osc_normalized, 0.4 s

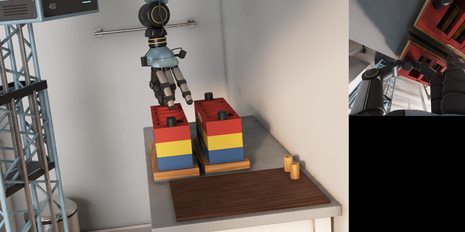R 397 185 176, 4 -2 -100, 76 -65 4, 20, tips 0 -22 174, 30 108 170, 0 21 176, -30 95 176. Base. Camera 1041 -1423 537, -35 91 -24, 94 33 -9

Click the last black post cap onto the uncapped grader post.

[0.009, -0.002, 0.101, 0.000, 0.000, 0.000, 0.94, 0.000, -0.041, 0.033, 0.000, 0.002, 0.003, 0.000, 0.061, 0.058, 0.000, 0.000, 0.000, 0.000, 0.000, 0.000]
